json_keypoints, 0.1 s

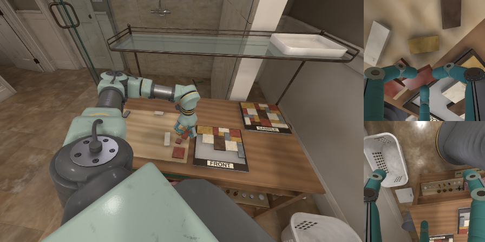R 367 -264 235, 0 0 -100, 0 100 0, 142, tips 0 -82 147, 71 41 147, -71 41 147. L 413 383 55, -1 0 -100, 93 36 -1, 31, tips 0 24 132, 20 -11 133, -21 -12 133. Base. Head 47 46. Camera 80 60 622, 47 51 -72, 73 -68 0
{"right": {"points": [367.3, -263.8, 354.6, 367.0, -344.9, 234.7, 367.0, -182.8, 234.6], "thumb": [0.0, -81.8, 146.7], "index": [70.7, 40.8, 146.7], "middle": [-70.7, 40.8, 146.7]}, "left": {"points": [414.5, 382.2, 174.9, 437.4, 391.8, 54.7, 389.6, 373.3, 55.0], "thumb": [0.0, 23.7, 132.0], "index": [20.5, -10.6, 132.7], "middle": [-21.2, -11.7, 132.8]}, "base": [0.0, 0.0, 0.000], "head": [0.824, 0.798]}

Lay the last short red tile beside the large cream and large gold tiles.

{"right": {"points": [367.3, -264.3, 354.7, 367.0, -345.2, 234.6, 367.1, -183.1, 234.8]}, "left": {"points": [456.5, 342.4, 174.3, 471.5, 353.5, 54.4, 441.9, 331.8, 54.3], "thumb": [0.0, 21.2, 130.7], "index": [14.6, -8.4, 129.6], "middle": [-15.1, -9.1, 129.2]}}
